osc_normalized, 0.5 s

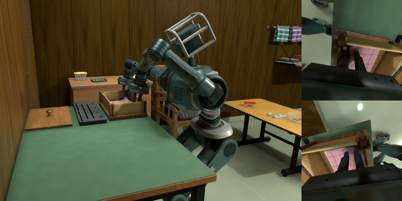R 303 -346 60, 17 1 -99, -99 0 -17, 18. L 299 -128 59, 17 0 -99, 99 0 17, 18. Base. Camera 712 1172 458, -35 -90 -26, -93 36 2

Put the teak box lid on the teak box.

[0.030, 0.003, 0.207, -0.007, 0.060, 0.001, 0.67, 0.025, -0.005, 0.210, -0.001, 0.046, -0.001, 0.67, 0.000, 0.000, 0.000]
